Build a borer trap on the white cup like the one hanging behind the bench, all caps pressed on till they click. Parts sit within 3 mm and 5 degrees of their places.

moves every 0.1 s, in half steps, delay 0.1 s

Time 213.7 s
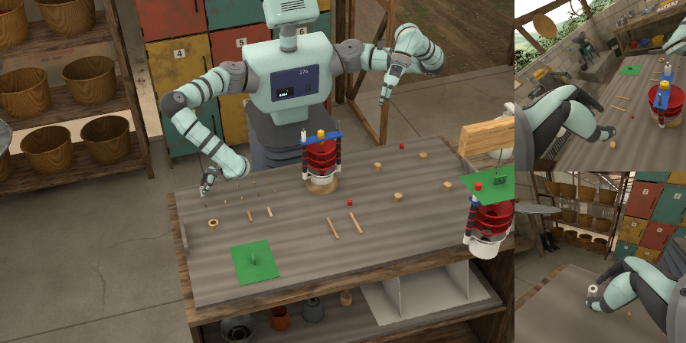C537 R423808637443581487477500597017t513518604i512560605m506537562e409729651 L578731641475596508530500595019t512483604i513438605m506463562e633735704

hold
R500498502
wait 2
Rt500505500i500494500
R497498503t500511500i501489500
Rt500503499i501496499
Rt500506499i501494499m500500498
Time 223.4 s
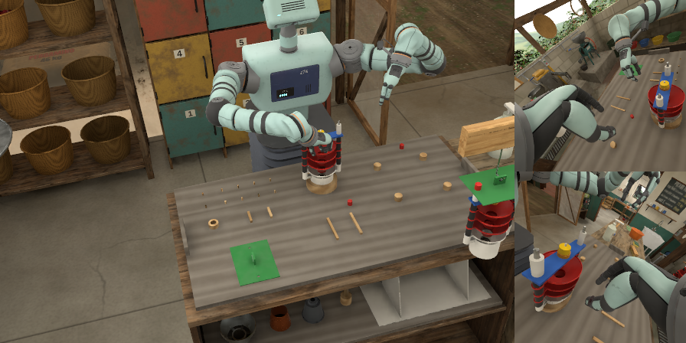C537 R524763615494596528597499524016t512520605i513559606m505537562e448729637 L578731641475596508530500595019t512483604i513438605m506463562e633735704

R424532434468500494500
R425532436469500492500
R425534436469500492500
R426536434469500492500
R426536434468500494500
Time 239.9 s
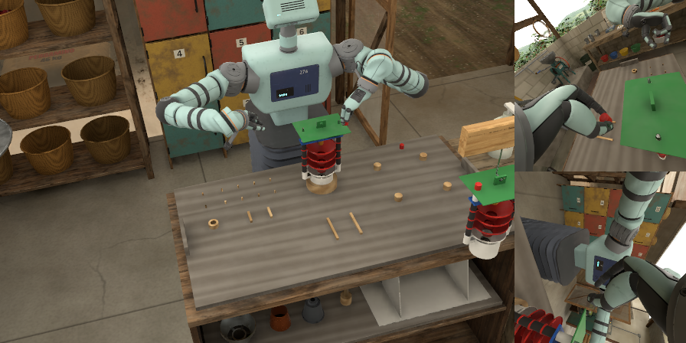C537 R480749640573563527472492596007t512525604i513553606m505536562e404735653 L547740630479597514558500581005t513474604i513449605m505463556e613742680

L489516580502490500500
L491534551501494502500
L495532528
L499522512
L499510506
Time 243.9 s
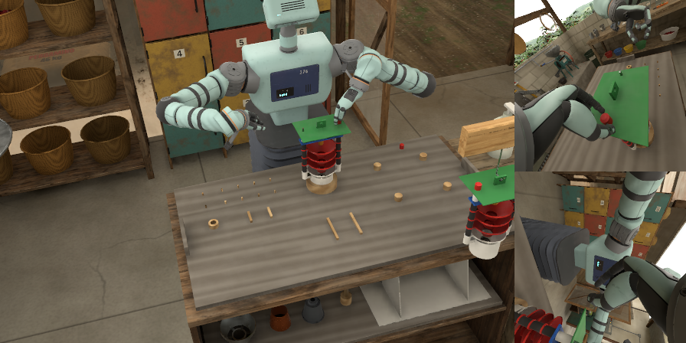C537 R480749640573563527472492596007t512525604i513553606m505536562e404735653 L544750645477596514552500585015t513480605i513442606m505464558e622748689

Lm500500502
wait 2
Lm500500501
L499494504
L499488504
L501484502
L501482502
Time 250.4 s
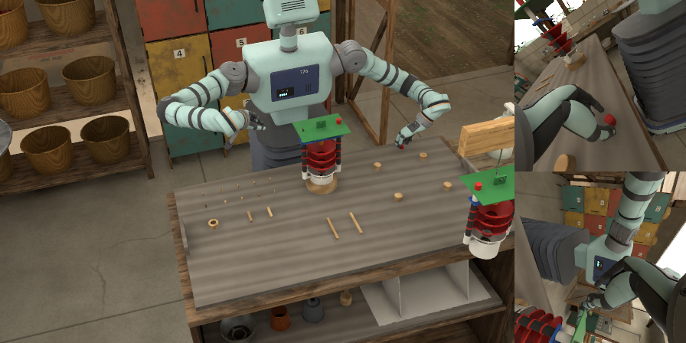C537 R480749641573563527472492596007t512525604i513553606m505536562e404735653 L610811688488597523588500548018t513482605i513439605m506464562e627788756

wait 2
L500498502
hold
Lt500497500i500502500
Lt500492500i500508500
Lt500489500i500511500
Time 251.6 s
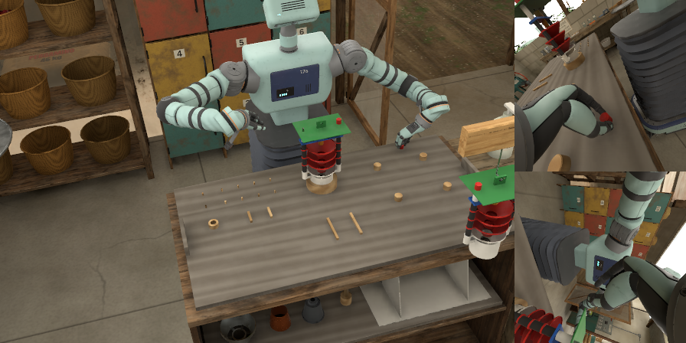C537 R480749640573563527472492596007t512525604i513553606m505536562e404735653 L609813689488597523588500548006t513474604i513447605m505464562e627789757

Li501505499
Lt501495499m500500497
Li501505499m500500497
hold
hold
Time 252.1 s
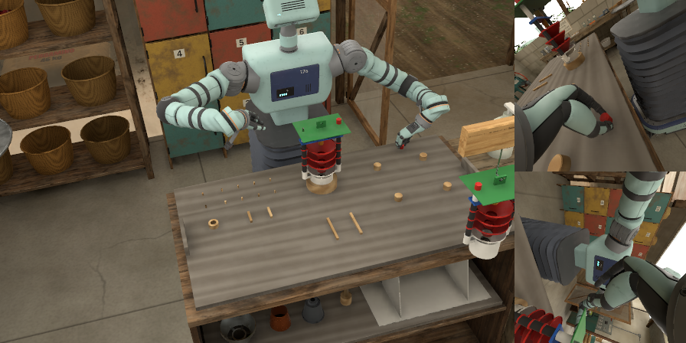C537 R480749640573563527472492596007t512525604i513553606m505536562e404735653 L609813689488597523588500548005t513474604i513448605m505463557e627789757

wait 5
L500496502
L500488502e501500496
L498478501e505494495
L486462497e513484491
L476448490500498500500e518476484
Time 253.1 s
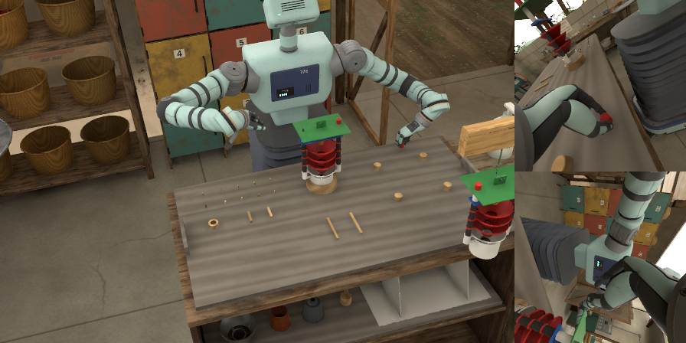C537 R480749640573563527472492596007t512525604i513553606m505536562e404735653 L609811689488597523588500548005t513474604i513448605m505463556e627788757

L458434479500496500500e522472470
L441424471500496500500e523472456
L434420467500494500500
L434420467500494502500
L434420467500494502500
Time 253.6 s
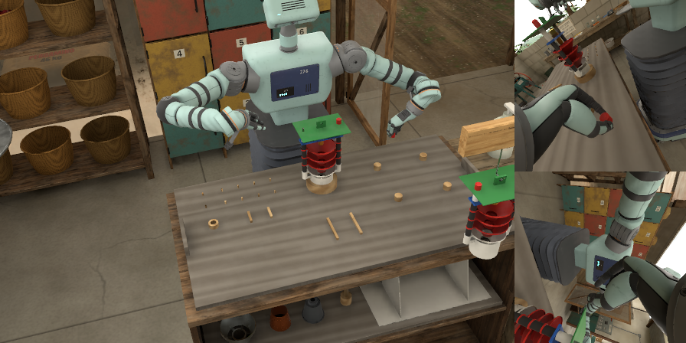C537 R480749641573563527472492596007t512525604i513553606m505536562e404735653 L599795683488597522586499550005t513474604i513449605m505463556e633780747

L434420467500494502500e514462427
L434420467500494502500e508462419
L434420467500494502500e504458418
L432420467500492502500e496454415
L430422466498492501500
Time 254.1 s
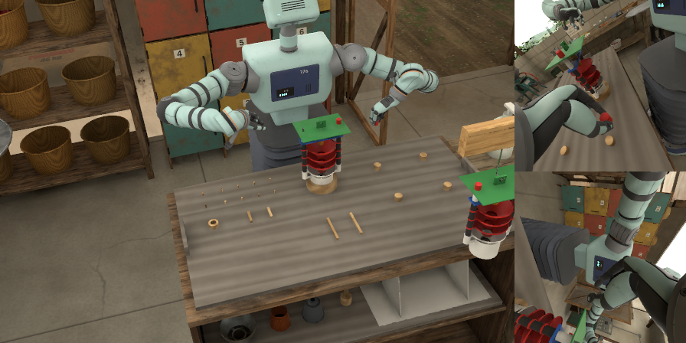C537 R480749640573563527472492596007t512525604i513553606m505536562e404735653 L579772673487597522583498555005t513474604i513449605m505463556e637767727

L430422466498494501500
L430422466499494504500
L432422467499494504500
L432422467500494502500e459446416
L429426464498494501500
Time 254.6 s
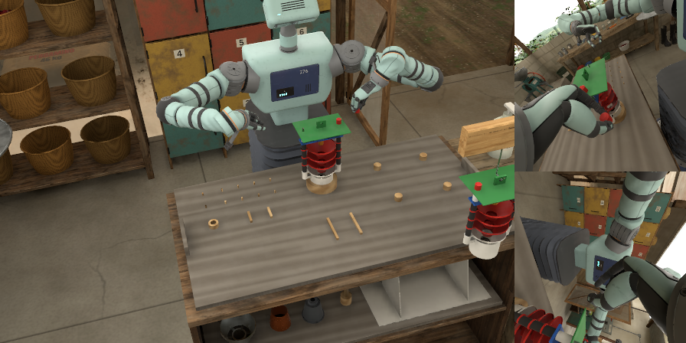C537 R480749640573563527472492596007t512525604i513553606m505536562e404735653 L562753664485597521580499560005t513474604i513449605m505463556e632751704

L423434460498494501500
L415452458498494501500
L408470455500492502500e429474429
L407484452500492502500e424484434
L405496452498494501500e422492442
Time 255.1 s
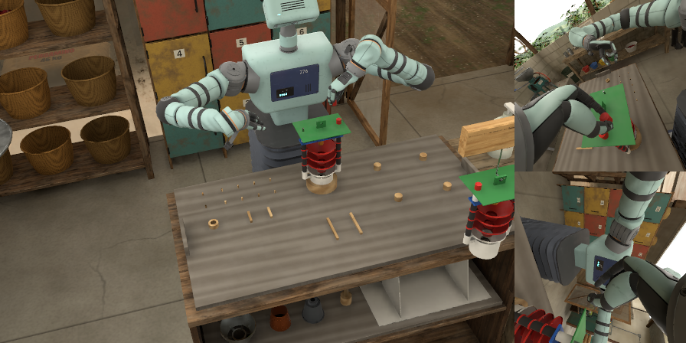C537 R480749640573563527472492596007t512525604i513553606m505536562e404735653 L538737651484597521576499565005t513474604i513449605m505463556e616738683

L406504454498494501500e418498447
L412512458498494500500e422504456
L439532471
L468546486498498501500
L489540495
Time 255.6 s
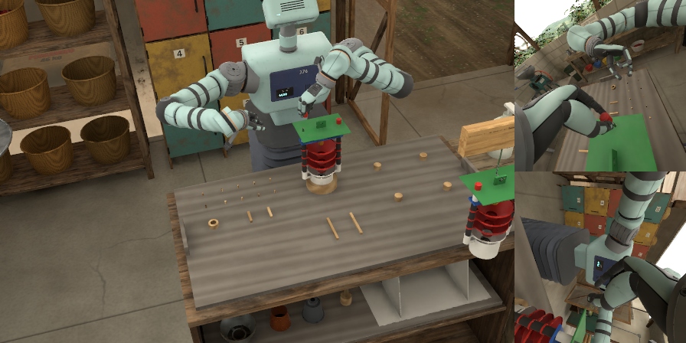C537 R480749640573563527472492596007t512525604i513553606m505536562e404735653 L516739640484597520573498568005t513474604i513449605m505463556e597737671

L498524500
L500510502
L500502502
hold
hold
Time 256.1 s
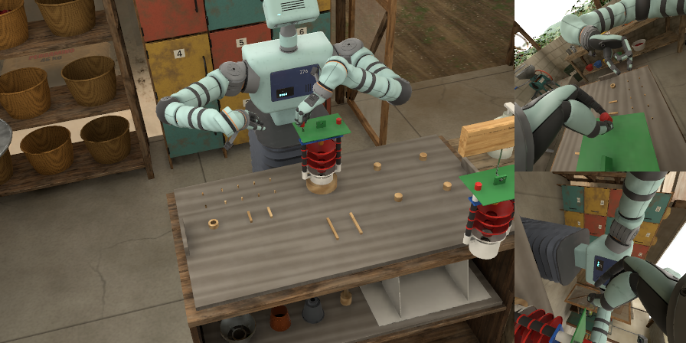C537 R480749640573563527472492596007t512525604i513553606m505536562e404735653 L513747638483597519573500569005t513474604i513449605m505463556e596742670

L505498503495500503500
L510498502490500506500
L507500504
L503502503
L501506502500500502500
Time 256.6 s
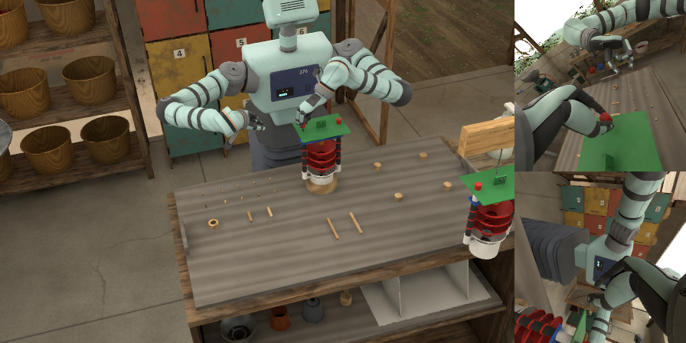C537 R480749640573563527472492596007t512525604i513553606m505536562e404735653 L514747638480597515573504569005t513474604i513449605m505463556e598745671

L501508502
L501510502
L501510502
L503506505
L503502505
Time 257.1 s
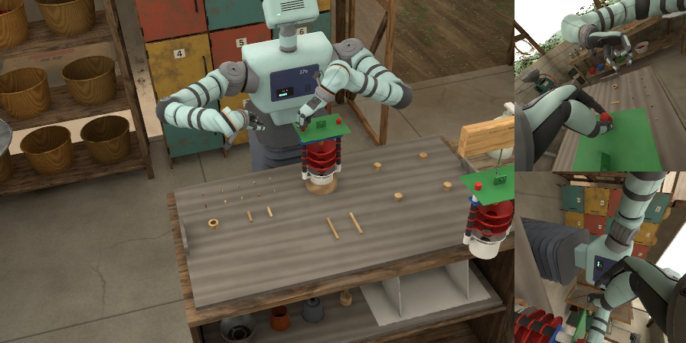C537 R480749640573563527472492596007t512525604i513553606m505536562e404735653 L514750638479597515573505569005t513474604i513449605m505463556e598747671

L501500502
hold
hold
Lt500496499i500504499
Lt500499500i500501500
Lt500501500i500499500
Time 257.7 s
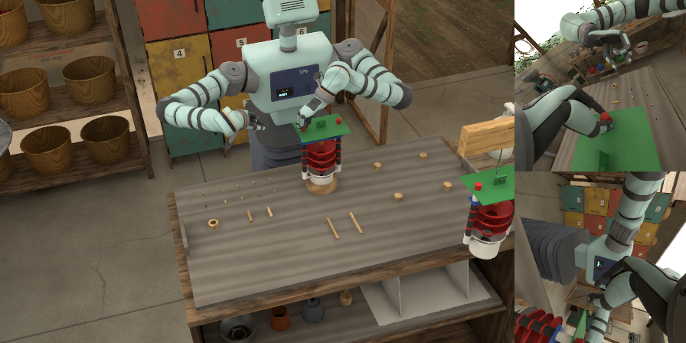C537 R480749640573563527472492596007t512525604i513553606m505536562e404735653 L514751638480597515573505569005t513474604i513449605m505463556e598748672

Lt500502500i500499500
Lt500502500i500498500
Lt500503500i500497500
Lt500505500i500494500m500500501
Li500494500m500500502
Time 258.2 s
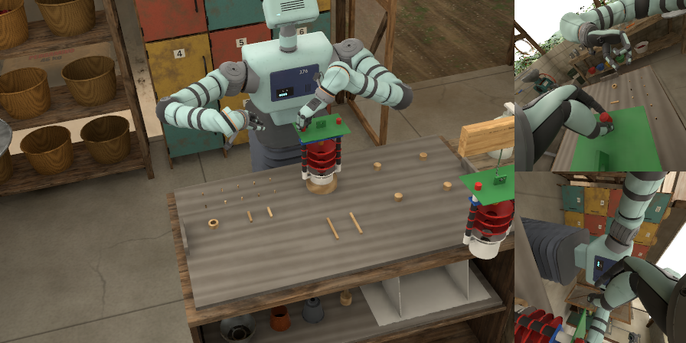C537 R480749640573563527472492596007t512525604i513553606m505536562e404735653 L514751638480597515573505569009t513476605i513446606m505463556e598748672

hold
Lt500502500m500500505
hold
hold
hold
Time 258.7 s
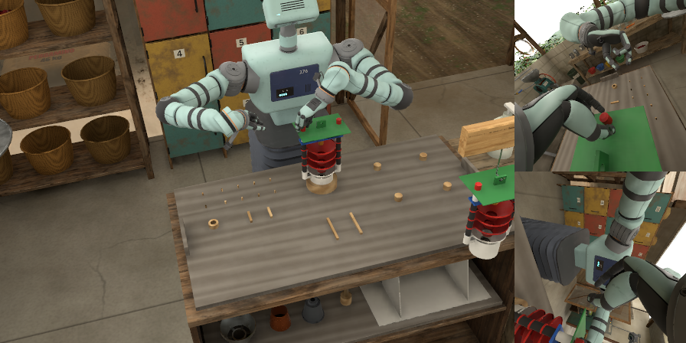C537 R480749640573563527472492596007t512525604i513553606m505536562e404735653 L514751638480597515573505569016t513481605i513440606m505464561e598748672

hold
L501496502
L501492502
L501488504
L501484504
L501480502
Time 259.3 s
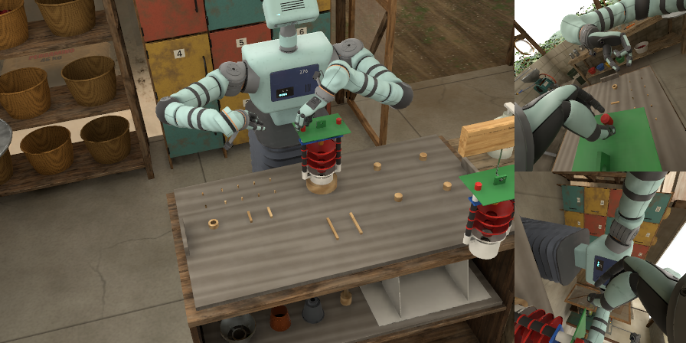C537 R480749640573563527472492596007t512525604i513553606m505536562e404735653 L514750638480597515573505569016t513481605i513440606m505463562e598747671

L500478500
L496478499e487492493
L491486494
L486494488
L486496490
